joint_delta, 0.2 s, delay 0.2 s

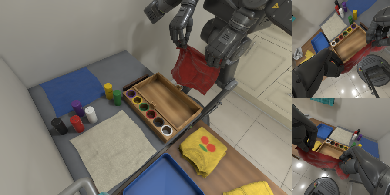R joints 45 16 -54 135 37 -107 79, 302 34 268, -20 34 -92, 97 17 -14, 0, tips 14 50 120, 23 57 125, 4 58 125, -13 52 122, -28 54 109. L joints 77 56 -71 139 79 -98 88, 279 169 275, -42 -10 -90, -90 -10 43, 0, tips 15 -47 121, 17 -59 126, 4 -54 124, -12 -51 122, -28 -53 109. Torso joints 398. Base. Camera 755 425 608, -37 -50 -78, -86 50 8

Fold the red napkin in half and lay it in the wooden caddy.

R478544445497466569512500t504520488i497482492m501491496r500500500l500500500 L453507465507431531499501t503479489i503520492m501505498r500499500l500500500 B500500500
